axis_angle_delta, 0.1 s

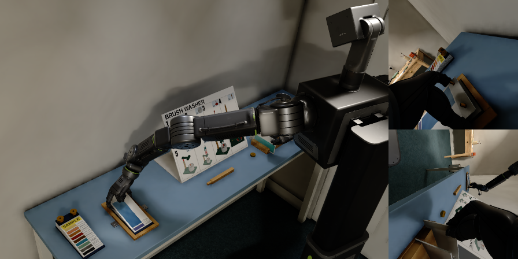R 426 -133 77, 68 18 -71, -26 97 0, 0, tips 12 33 105, 20 43 106, 5 44 104, -9 35 47, -18 35 43. L 406 618 31, -3 -7 -100, 23 -97 6, 78, tips 13 6 104, 19 -86 104, 6 -82 105, -9 -36 47, -18 -35 43. Base. Camera -639 964 1157, 69 -43 -58, -48 -88 8

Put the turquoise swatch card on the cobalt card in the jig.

right position: 0.0 0.0 0.0; rotation: -0.45 -0.37 0.81 0.1; thumb: 0.1 1.4 -0.5; index: -0.1 -0.5 -0.2; middle: 0.0 -0.2 -0.1; ring: 0.0 -0.1 0.1; little: 0.0 0.0 0.0
left position: 0.0 0.0 0.0; gripper: 8.1; thumb: 0.0 0.7 -0.1; index: 0.0 -0.3 0.0; middle: 0.0 -0.8 0.0; ring: 0.0 0.0 0.1; little: 0.0 0.1 0.2
base: 0.0 0.0 0.0
